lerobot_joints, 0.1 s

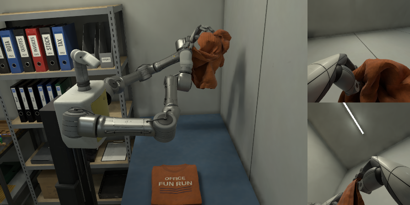R joints 84 12 -56 93 99 40 -27, 572 306 793, 23 92 31, -7 -30 95, 0, tips 17 41 135, 25 54 136, 6 53 136, -11 52 132. L joints 42 78 -14 93 30 6 58, 712 461 827, 90 -42 -13, -12 5 -99, 5, tips 16 -33 135, 25 -54 136, 8 -54 137, -12 -52 132. Torso joints 861. Base. Camera 606 -1126 1077, -16 90 -40, 99 14 -7
{"right_j1.pos": 83.8, "right_j2.pos": 12.0, "right_j3.pos": -55.6, "right_j4.pos": 93.0, "right_j5.pos": 98.7, "right_j6.pos": 39.8, "right_j7.pos": -26.6, "right_grip.pos": 0, "right_thumb_x.pos": 16.8, "right_thumb_y.pos": 40.6, "right_thumb_z.pos": 135.2, "right_index_x.pos": 25.3, "right_index_y.pos": 53.8, "right_index_z.pos": 135.6, "right_middle_x.pos": 6.2, "right_middle_y.pos": 52.6, "right_middle_z.pos": 136.4, "right_ring_x.pos": -11.0, "right_ring_y.pos": 51.7, "right_ring_z.pos": 131.7, "left_j1.pos": 42.2, "left_j2.pos": 78.3, "left_j3.pos": -13.7, "left_j4.pos": 92.7, "left_j5.pos": 30.4, "left_j6.pos": 5.6, "left_j7.pos": 58.4, "left_grip.pos": 5, "left_thumb_x.pos": 15.6, "left_thumb_y.pos": -33.0, "left_thumb_z.pos": 134.9, "left_index_x.pos": 25.3, "left_index_y.pos": -53.8, "left_index_z.pos": 135.6, "left_middle_x.pos": 7.6, "left_middle_y.pos": -54.3, "left_middle_z.pos": 137.0, "left_ring_x.pos": -11.6, "left_ring_y.pos": -51.9, "left_ring_z.pos": 132.0, "t1.pos": 861.3, "forward.pos": 0.0, "left.pos": 0.0, "turn_left.pos": 0.0}

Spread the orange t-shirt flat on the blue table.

{"right_j1.pos": 88.7, "right_j2.pos": 14.1, "right_j3.pos": -52.7, "right_j4.pos": 93.0, "right_j5.pos": 110.5, "right_j6.pos": 33.7, "right_j7.pos": -32.8, "right_grip.pos": 0, "right_thumb_x.pos": 22.7, "right_thumb_y.pos": 84.0, "right_thumb_z.pos": 111.8, "right_index_x.pos": 18.3, "right_index_y.pos": 29.9, "right_index_z.pos": 123.7, "right_middle_x.pos": 4.7, "right_middle_y.pos": 39.3, "right_middle_z.pos": 128.7, "right_ring_x.pos": -11.0, "right_ring_y.pos": 51.6, "right_ring_z.pos": 131.7, "left_j1.pos": 42.3, "left_j2.pos": 78.3, "left_j3.pos": -14.9, "left_j4.pos": 90.9, "left_j5.pos": 29.9, "left_j6.pos": 5.3, "left_j7.pos": 57.4, "left_grip.pos": 0, "left_thumb_x.pos": 21.4, "left_thumb_y.pos": -78.7, "left_thumb_z.pos": 113.1, "left_index_x.pos": 18.5, "left_index_y.pos": -29.7, "left_index_z.pos": 123.5, "left_middle_x.pos": 4.9, "left_middle_y.pos": -38.7, "left_middle_z.pos": 128.0, "left_ring_x.pos": -11.1, "left_ring_y.pos": -45.4, "left_ring_z.pos": 128.8, "t1.pos": 862.8, "forward.pos": 0.0, "left.pos": 0.0, "turn_left.pos": 0.0}
